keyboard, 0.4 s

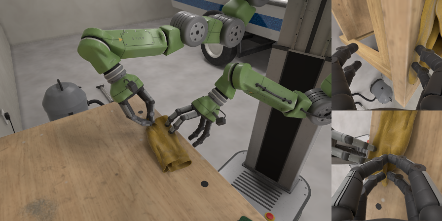R -65 429 564, 50 85 -17, -73 31 -61, 0, tips 18 -2 147, 18 7 148, -18 5 148, -18 -9 147. L 42 512 590, -67 71 -22, -67 -70 -22, 100, tips 18 58 146, 18 -58 147, -18 -58 147, -18 58 147. Camera 1364, -1 58 82, 100 3 0

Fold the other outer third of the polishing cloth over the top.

R> d1 r5 w2 i1 e2 l1 L> a13 f1 s3 q4 thumb 1 0 0
